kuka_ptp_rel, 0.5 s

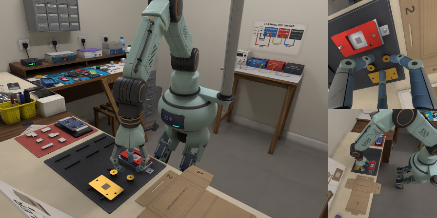R joints -16 38 89 -4 45 -23, 516 154 55, 0 0 -100, 75 66 0, 42, tips 0 -29 147, 25 14 147, -25 15 147. Torso joints 255. Base. Camera 929 559 514, -75 -52 -41, -59 80 6

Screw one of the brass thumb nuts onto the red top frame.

PTP_REL {A1 -0.36, A2 2.88, A3 -3.00, A4 0.15, A5 0.20, A6 -15.55}
GRIP(42.2)
